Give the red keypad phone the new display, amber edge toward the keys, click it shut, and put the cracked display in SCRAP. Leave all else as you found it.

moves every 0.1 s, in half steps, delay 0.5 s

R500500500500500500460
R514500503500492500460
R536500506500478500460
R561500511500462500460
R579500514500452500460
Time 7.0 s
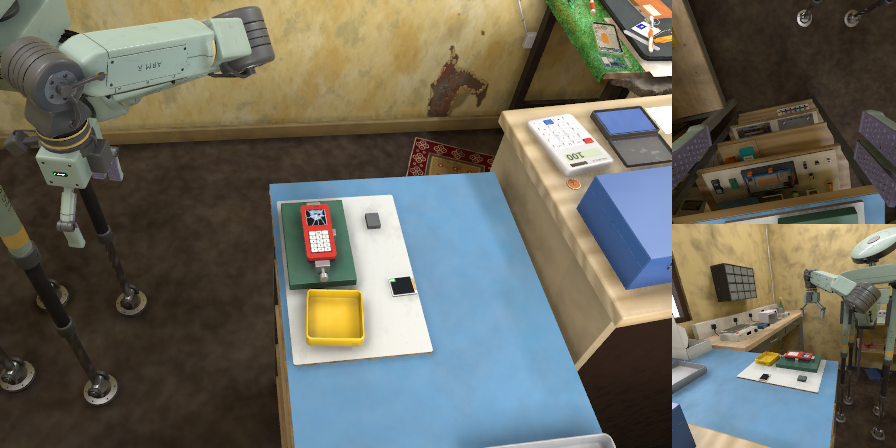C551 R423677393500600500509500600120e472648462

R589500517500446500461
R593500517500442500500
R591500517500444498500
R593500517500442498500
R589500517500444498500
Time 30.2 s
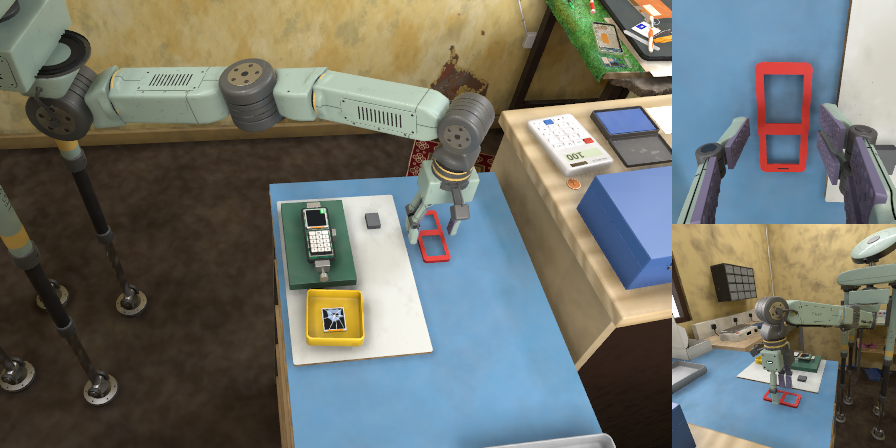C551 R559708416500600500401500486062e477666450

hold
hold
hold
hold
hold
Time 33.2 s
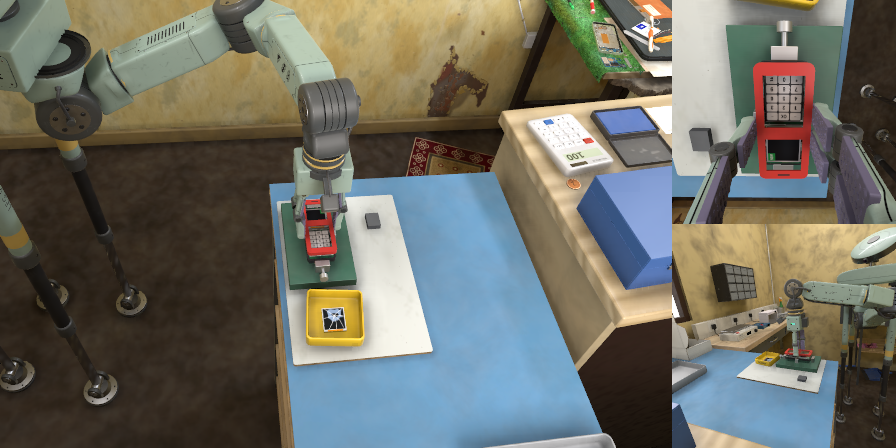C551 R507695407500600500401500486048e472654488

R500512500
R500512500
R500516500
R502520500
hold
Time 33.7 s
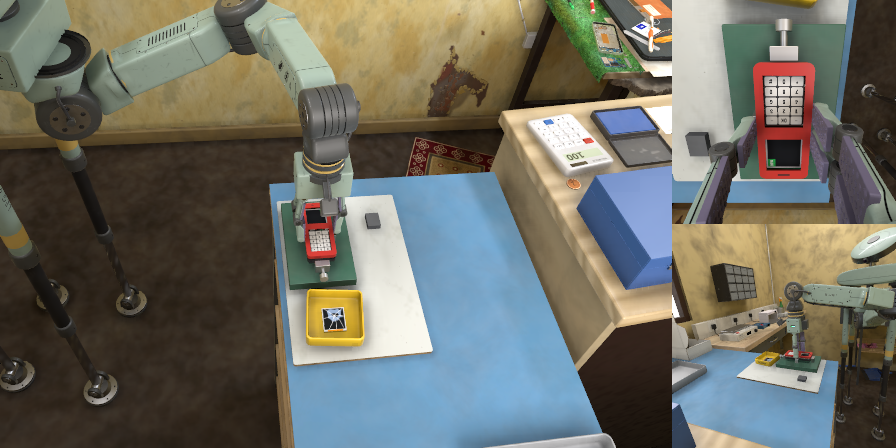C551 R507697407500600500401500487048e472655488

hold
hold
R500508500
R500500500
R500498500
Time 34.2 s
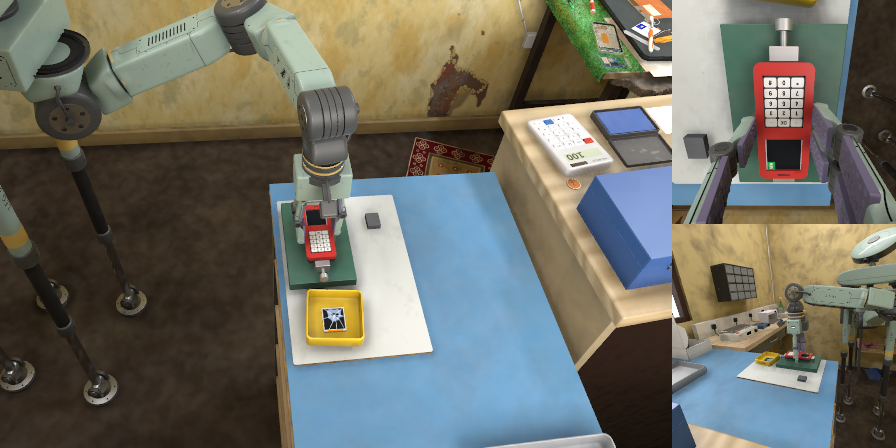C551 R507698407500600500401500487048e472655488

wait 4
R500490500500500500540
R500472500500500500540
R500444500500500500540
R500420500502500500540
R500416500502500500540
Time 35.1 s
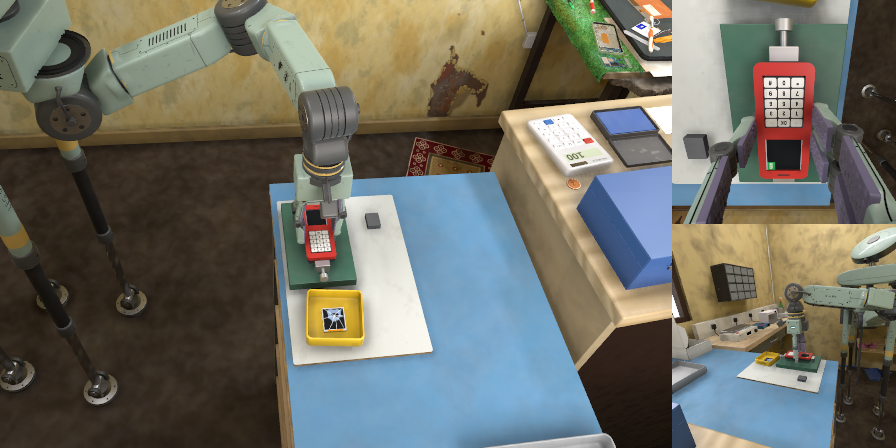C551 R507698407500600500401500487048e472655488

R498432500500500500540
R500458500500500500539
R500482500500500500500
hold
hold
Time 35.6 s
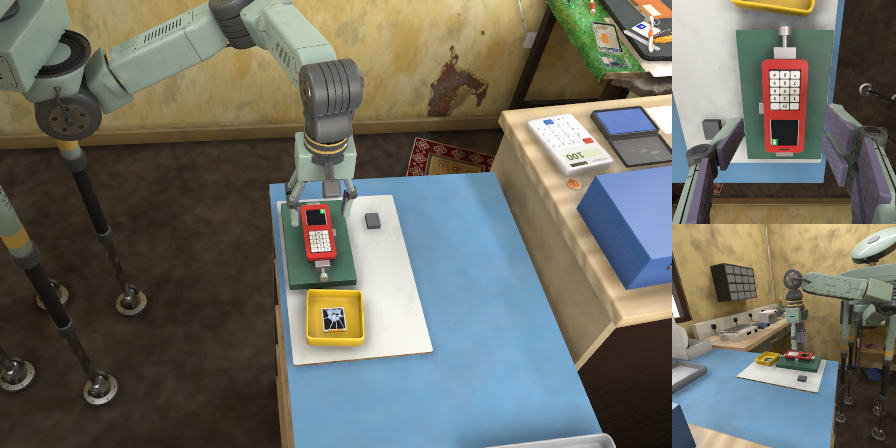C551 R507684407500600500401500487076e471650486

hold
hold
hold
hold
hold
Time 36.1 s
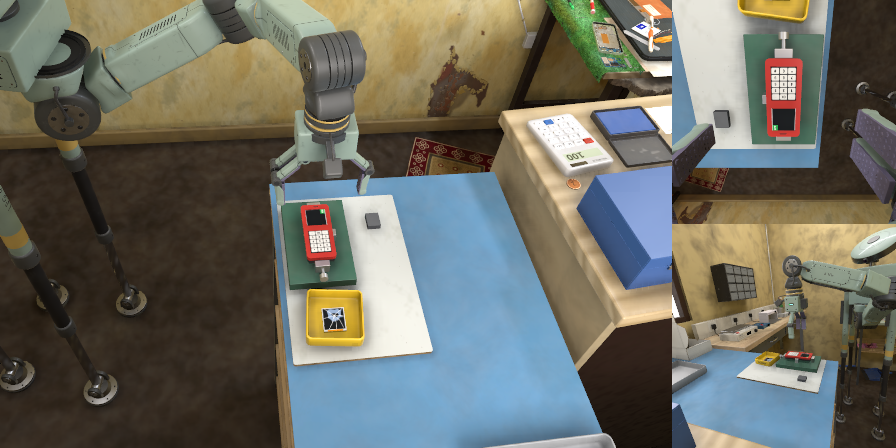C551 R507677407500600500401500487119e469646483

hold
hold
hold
hold
hold
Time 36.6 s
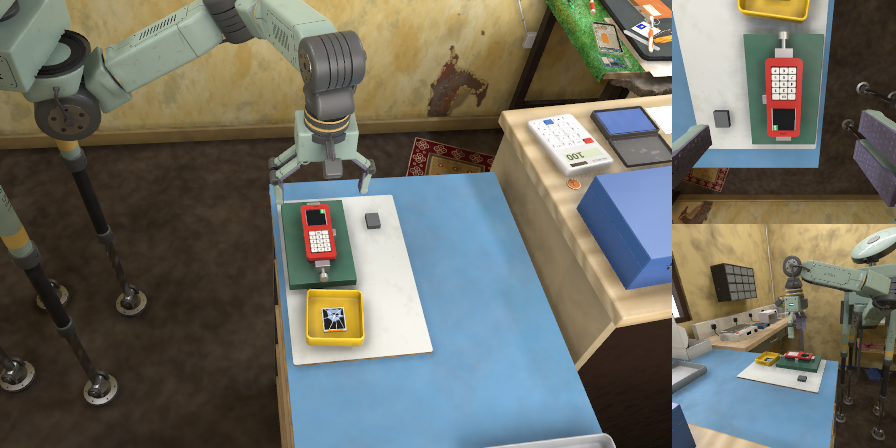C551 R507677407500600500401500487119e469646483

hold
hold
hold
hold
hold
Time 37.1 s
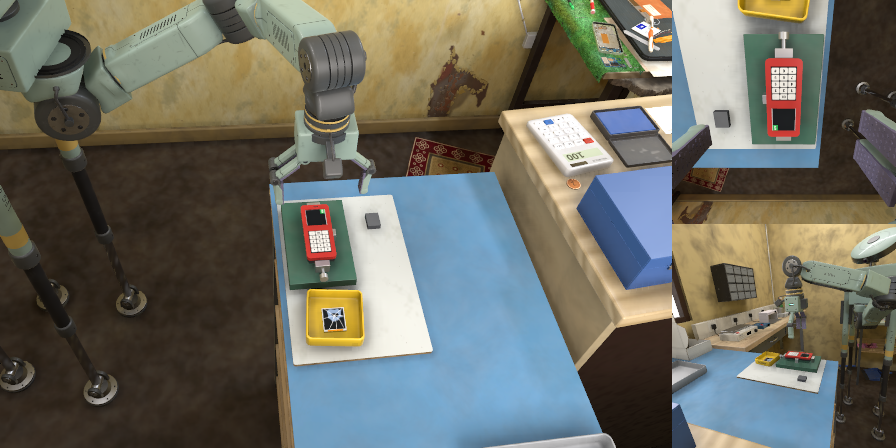C551 R507677407500600500401500487119e469646483

done
